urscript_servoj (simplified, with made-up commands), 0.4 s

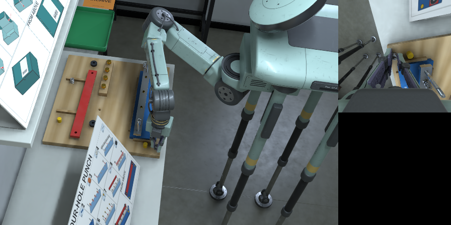R joints 32 107 -78 135 111 -86 23, 480 204 874, 0 0 -100, 99 -16 0, 13. Torso joints 598. Base. Camera 483 1234 2311, -2 -64 -77, -99 -9 10
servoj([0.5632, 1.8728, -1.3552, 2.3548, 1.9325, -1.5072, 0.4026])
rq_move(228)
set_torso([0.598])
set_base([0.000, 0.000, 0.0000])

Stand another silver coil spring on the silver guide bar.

servoj([0.6707, 1.8749, -1.2000, 2.3096, 2.0431, -1.6233, 0.2643])
rq_move(237)
set_base([0.000, 0.000, 0.0001])
